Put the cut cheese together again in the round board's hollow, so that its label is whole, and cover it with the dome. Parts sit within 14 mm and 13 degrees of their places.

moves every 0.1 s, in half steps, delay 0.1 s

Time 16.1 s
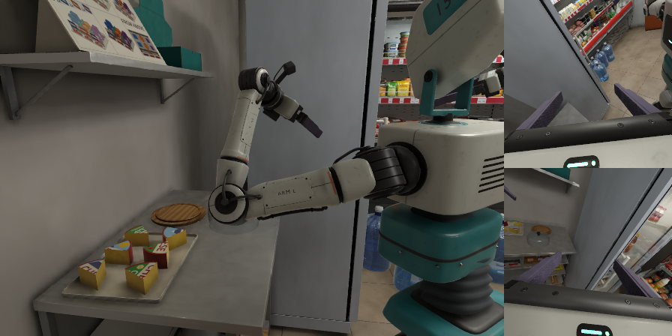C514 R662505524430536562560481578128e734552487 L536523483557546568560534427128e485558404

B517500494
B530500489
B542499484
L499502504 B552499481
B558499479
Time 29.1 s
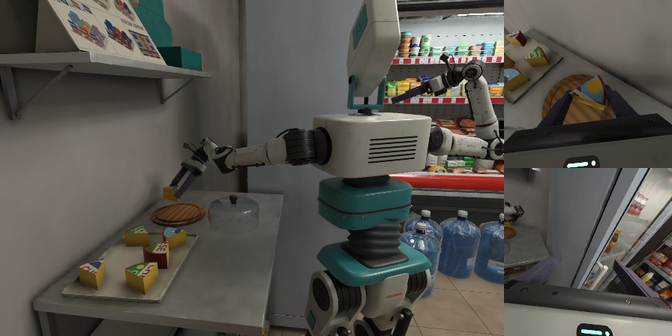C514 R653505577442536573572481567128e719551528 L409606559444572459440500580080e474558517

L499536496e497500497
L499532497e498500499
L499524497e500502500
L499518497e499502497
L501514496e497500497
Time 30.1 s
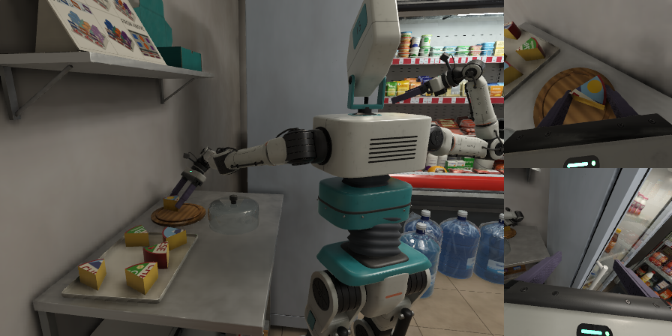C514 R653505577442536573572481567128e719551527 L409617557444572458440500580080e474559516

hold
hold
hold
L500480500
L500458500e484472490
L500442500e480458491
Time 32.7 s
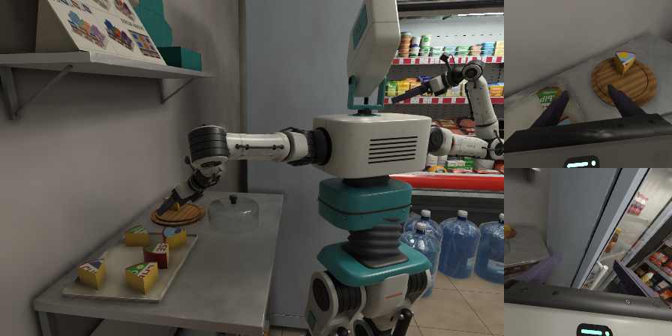C514 R653505577442536573572481567128e719551528 L419604513435565539552500586097e471528419

L517506451502540501500e568474443
L517506451502538501500e559478457
L519504452502538501500e543462479
L520504450502540501500
L520504450504540501500
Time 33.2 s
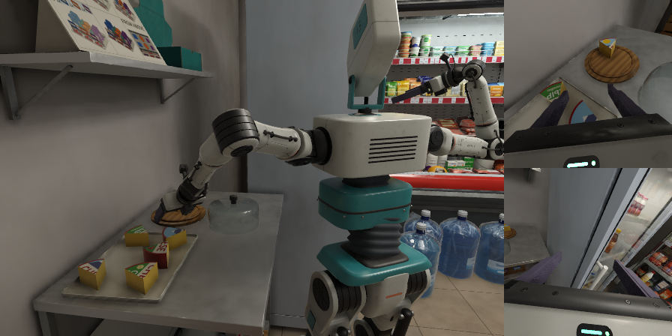C514 R653505576442536573572481567128e719551527 L423606499453564561579500561097e488518406

L522504450504538501500e491446531
L522504450502538501500e480452540
L517502457502534501500e474468538
L516502467502526501500e477482530
L511502481502516501500e483490519
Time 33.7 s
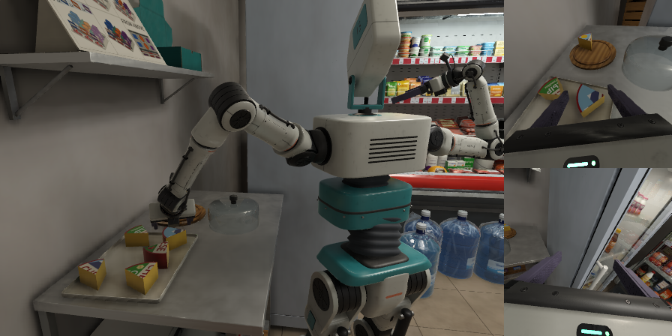C514 R653505577442536573572481567128e719551528 L428606485476562575595500530097e486505414

L505500493
hold
hold
hold
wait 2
L495516513500500500496e484510509
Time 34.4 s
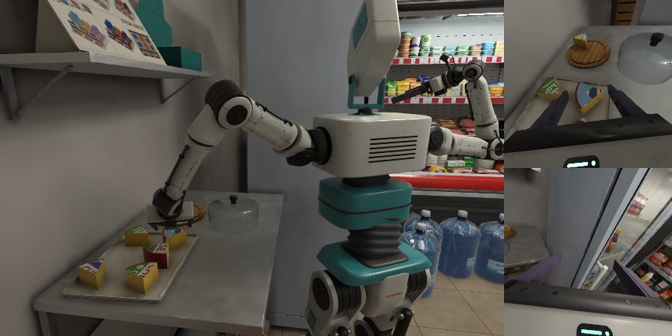C514 R653505577442536573572481567128e719551527 L430607482481562577597500523097e484504416

L493534525e469522517
L493546527
L495548520500498500500
L499544510500498500496
L499536504
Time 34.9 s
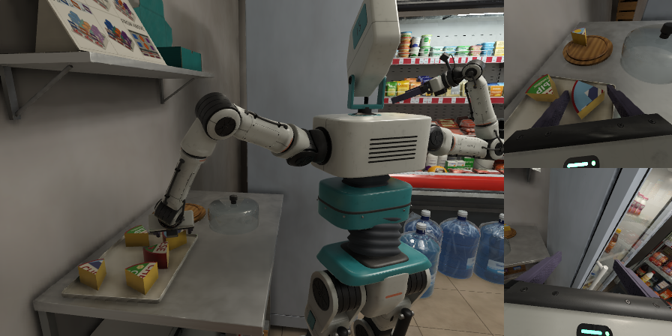C514 R653505577442536573572481567128e719551527 L428616487481561577597500523093e477511419

L499520502
hold
hold
L500500500500500500496
hold
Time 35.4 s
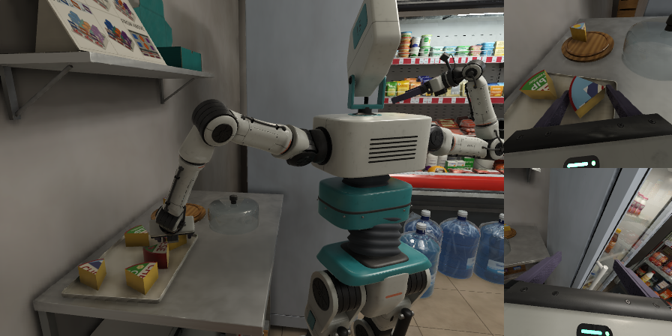C514 R653505577442536573572481567128e719551527 L428620488481561577597500524084e475514419

L500500500500500500496
L500500500
L500500500500500500496
hold
L500500500500500500496
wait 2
L500474500
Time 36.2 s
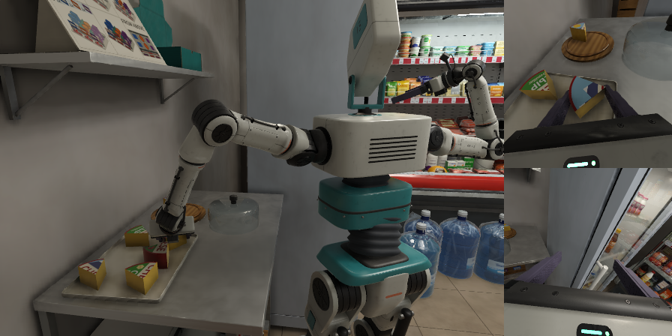C514 R653505577442536573572481567128e719551527 L428621488481561577597500524080e475514419

L500444500
L499416504e532436505
L495402513e529428519
L485422543500504500500e506444536
L476454576e482476540
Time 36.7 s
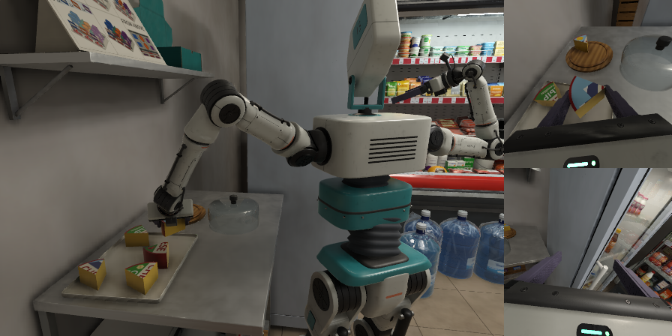C514 R653505576442536573572481566128e719551528 L428604489481562576597500524080e481501421

L467482594503504499500e466506537
L464496598502504501500
L465502600502504501500
L463502601502504501500
L463504601501504503500
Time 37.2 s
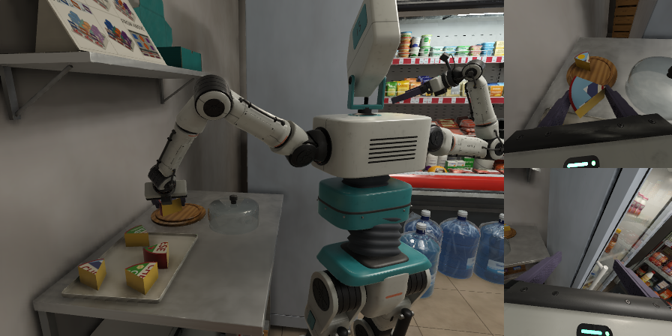C514 R653505576442536573572481567128e719551528 L420599513485562577598499519080e472501433

L463504601501504503500e458526566
L463502599501504503500e462524573
L465504594500504500500
L471502577
L479500554501502503500e485516543
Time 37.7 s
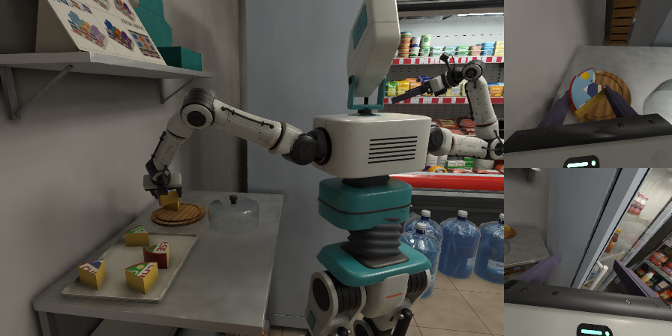C514 R653505577442536573572481567128e719551528 L411600539488562578599499515080e461509452

L488498528
hold
hold
hold
hold
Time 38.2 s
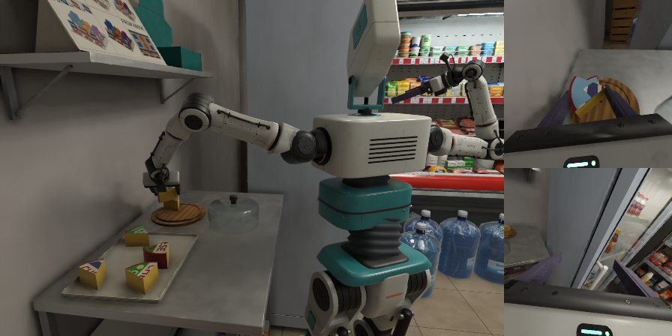C514 R653505577442536573572481567128e719551528 L408601549489562578599500514080e459511458

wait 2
L499516504
L500536506e489524513
L501550504
L499550502
L499540504e490530509
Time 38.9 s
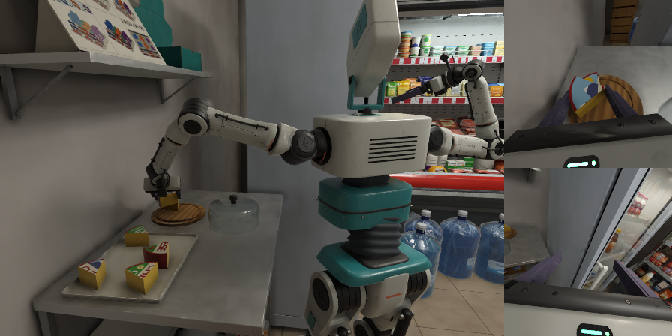C514 R653505577442536573572481567128e719551528 L408608549489562578599500514080e457516460

L497530503e493520514
L495520507
L493512508
L496510505
L499512502500500500510
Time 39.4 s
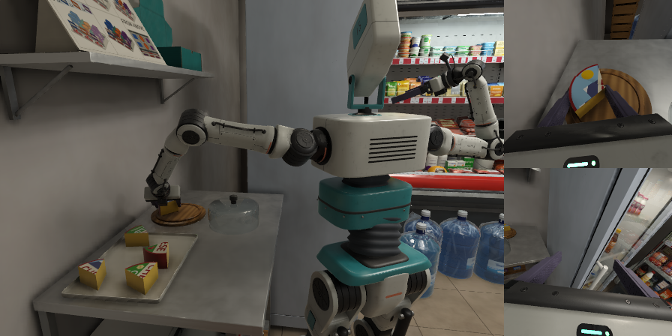C514 R653505577442536573572481567128e719551527 L407616551489562578599500514080e455522462

L500508500500500500507
hold
hold
hold
hold
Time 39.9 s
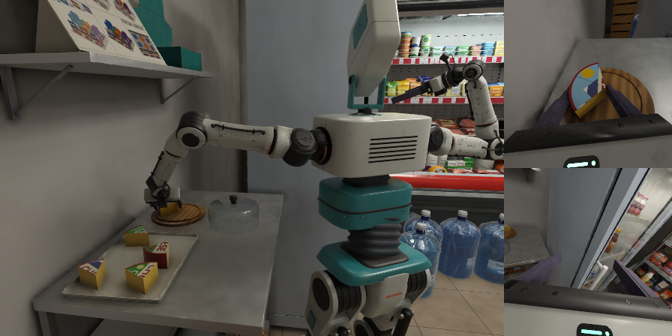C514 R653505577442536573572481567128e719551527 L406617551489562578599500514089e455524463

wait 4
L500502500
hold
hold
hold
L502478501
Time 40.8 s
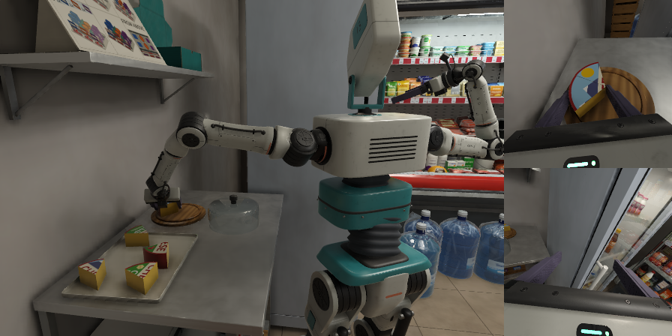C514 R653505577442536573572481567128e719551527 L406618551489562578599500514087e455524463

L501456503
L501440503
L498436495500498500500
L492446474500486500500
L489464452500474500509
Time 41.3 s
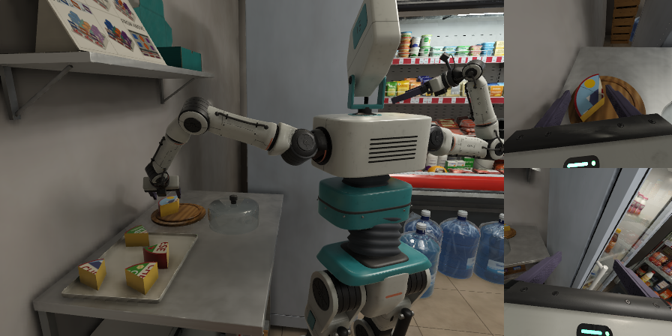C514 R653505577442536573572481566128e719551527 L406604550487561578599500516087e457514463

L486484436500466500500
L485498433500464500500
L491504448500472500500
L494502464500480500500
L492502468500484500500
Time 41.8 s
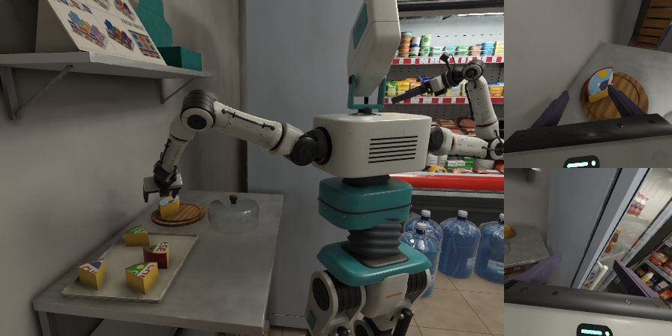C514 R653505576442536573572481567128e719551527 L403601536467561572591500542096e462509446

L492500468500484500500
L494502468500484500500
L495502471500484500500
L497500473500484500500e516536455
L494500475500484500500e513524469
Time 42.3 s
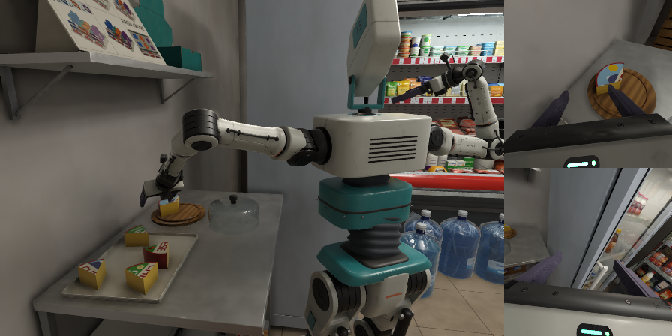C514 R653505576442536573572481567128e719551527 L401602526456562565583500556096e466520430

L493500470500484500500
L492500457500478500500
L489502439500468500500
L488502430502464501500
L487502428502462501500
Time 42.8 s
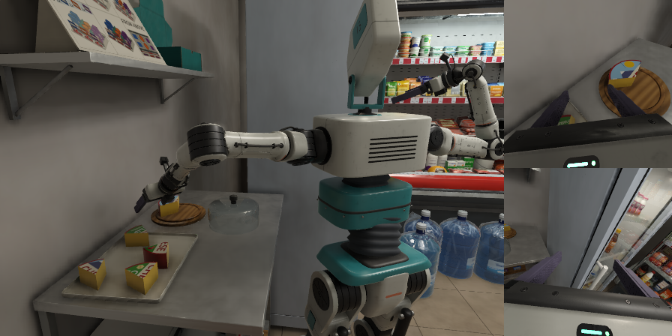C514 R653505576442536573572481567128e719551527 L399603514442561553568500574096e471527420

L488504426500462500500
L488504426498464499500
L490504426498464499500
L490504425500462500500
L490504425500462500500
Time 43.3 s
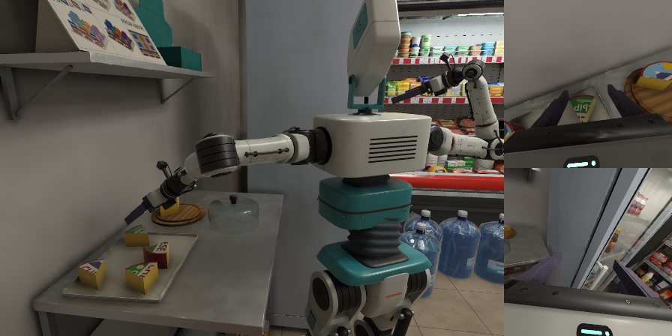C514 R653505577442536573572481567128e719551527 L396603493427561530538500593096e477532413

L490504425500462500500
L492504425500462500500e503496499
L494504426500462500500e499492502
L494504426500464500500e499492502
L493504423498464499500
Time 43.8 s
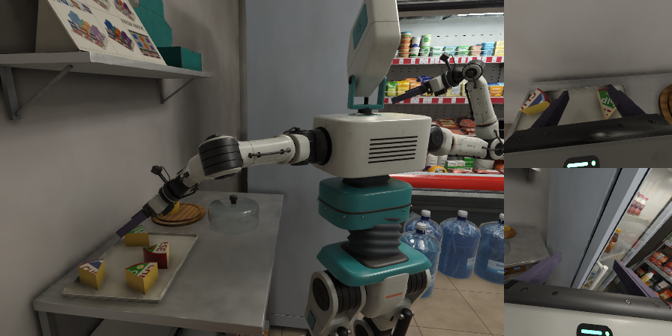C514 R653505577442536573572481567128e719551527 L393604473421561503503499600096e479533411

L493504423498462499500
L496504427500462500500
L496504427500462500500
L497504425500462500500e497512501
L498504427500464500500
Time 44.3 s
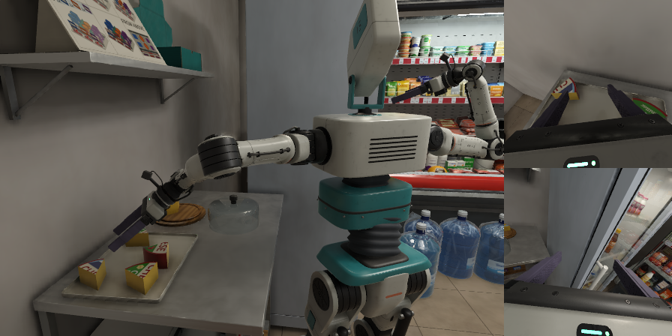C514 R653505577442536573572481567128e719551527 L392605454424561477471500596096e478532411

L497504431500464500500
L497502442498470499500
L499502455498478499500
L501500473500486500500
L501500490
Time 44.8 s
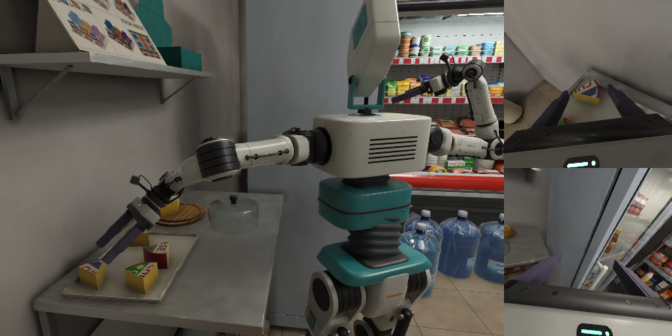C514 R653505577442536573572481567128e719551528 L391606436435561455443500582096e477534412

hold
L500500500
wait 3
L489518490500500500496
L479536482
L481546483
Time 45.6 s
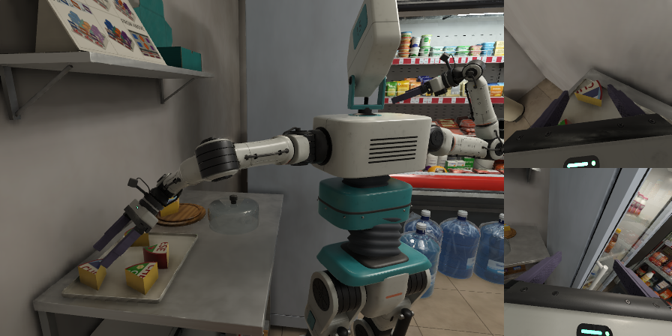C514 R653505577442536573572481567128e719551528 L390608435436561455442500582096e477534412

L487548489500502500496
L492544493e487512512
L495536496e487514512
L498522499
hold
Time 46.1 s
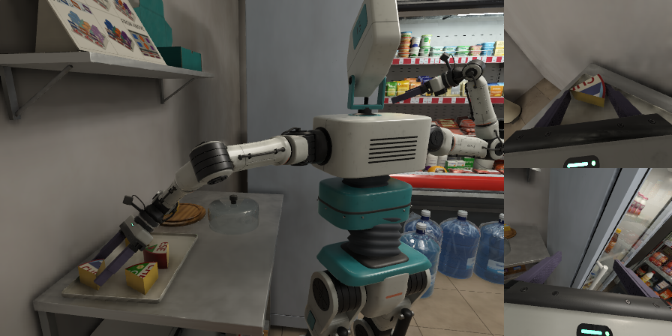C514 R653505576442536573572481567128e719551528 L386620432435561455443500582087e473537416

hold
L500498500500500500496
hold
hold
hold
L500500500500500500496
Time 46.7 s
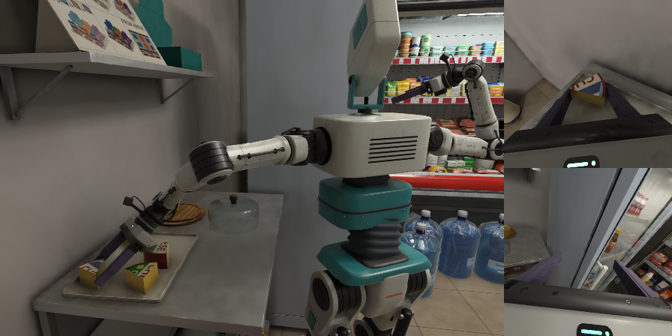C514 R653505577442536573572481567128e719551527 L387621432435561455443500582084e473537417

hold
L500500500500500500496
hold
hold
hold
L500476500
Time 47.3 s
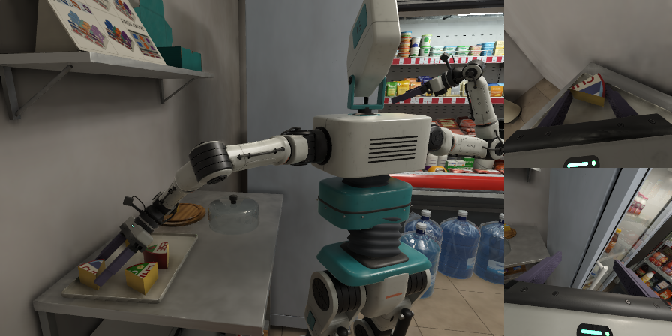C514 R653505577442536573572481567128e719551527 L387620432435561455443500582079e473537417

L500452500500502500500
L499446497500512500500
L496452499500526500500
L494466498500534500500
L494480498500536500500e549486462
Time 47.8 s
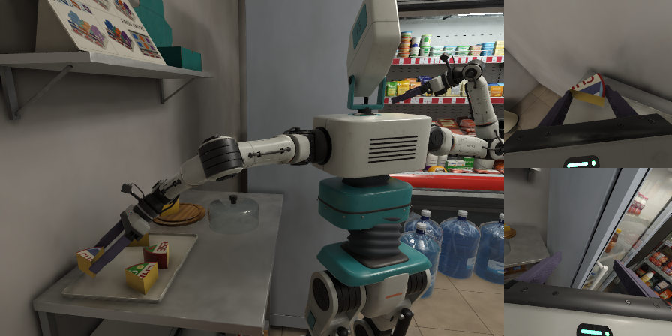C514 R653505577442536573572481566128e719551527 L386610432431562462451500587079e479533410

L496488501499536502500
L496490501499536502500
L496492499500536500500
L498492499500536500500
L498494499500536500500
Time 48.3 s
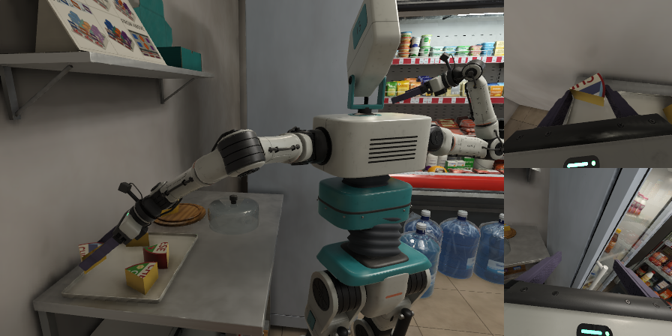C514 R653505577442536573572481567128e719551527 L385606431422562490487500599079e491528402

L498496499500534500500
L500496500500534500500
L500496500500536500500
L500496500500536500500
L499498502502536501500
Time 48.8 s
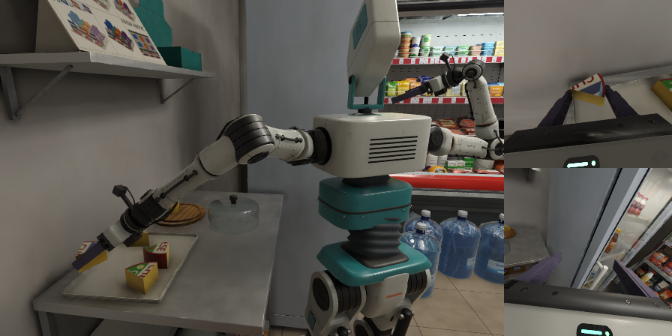C514 R653505577442536573572481567128e719551527 L384606431423562514518501598079e495521401

L502498501502534501500e475472523
L502498501500534500500
L500496500499536502500
L502498501500536500500e460498529
L504498499500534500500
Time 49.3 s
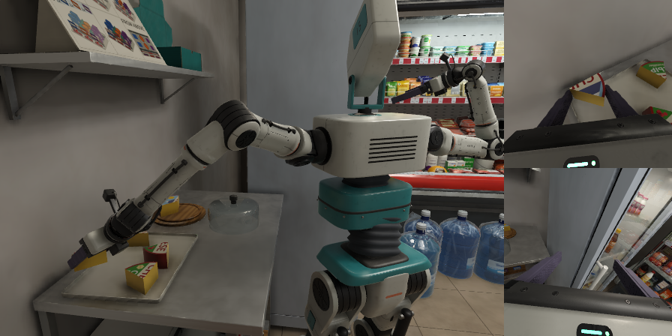C514 R653505577442536573572481567128e719551527 L385605431433562541553500585079e488515408

L504500499500534500500
L504500499500534500500e459532520
L504500499500534500500
L504500499500528500500e467534520
L503504499500518500500
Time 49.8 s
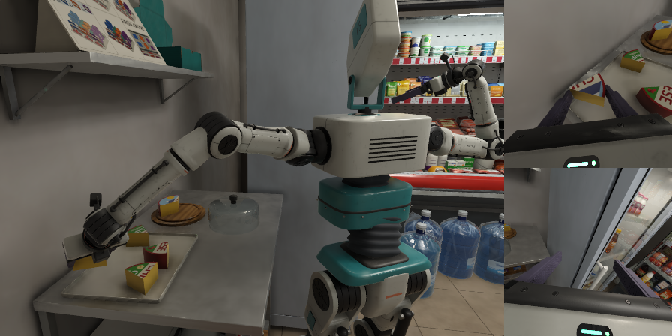C514 R653505576442536573572481567128e719551527 L386605430450562561577500563079e478521414

L502524501502508501500
L500548500
L498556499499500502500
L500552500e498548493
L500540500e507544486
